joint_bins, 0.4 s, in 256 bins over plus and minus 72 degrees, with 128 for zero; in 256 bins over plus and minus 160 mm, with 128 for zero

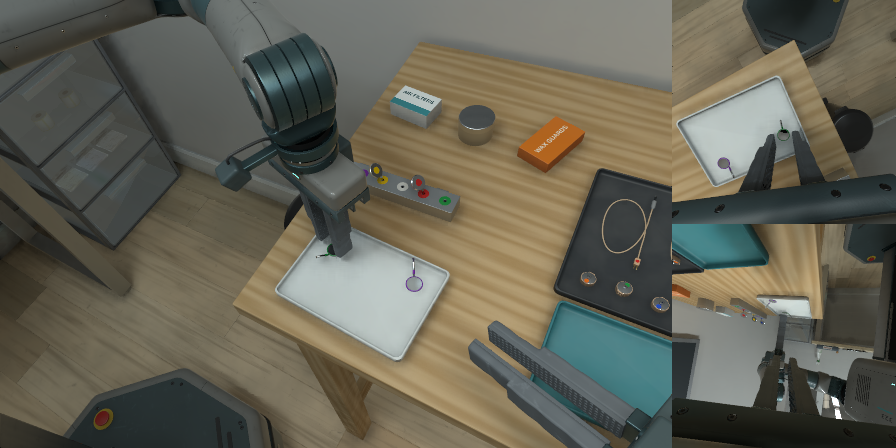R joints 89 34 -113 58 0 88 70, 648 -135 150, -41 89 -21, -91 -42 0, 13. L joints 80 31 -84 111 -98 94 -75, 549 107 31, 0 0 -100, -44 90 0, 28. Torso joints 623. Camera 538 -269 572, 3 59 -81, 96 -25 -15

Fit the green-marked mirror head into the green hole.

128 128 128 128 128 128 128 27 127 128 127 128 127 127 128 55 128
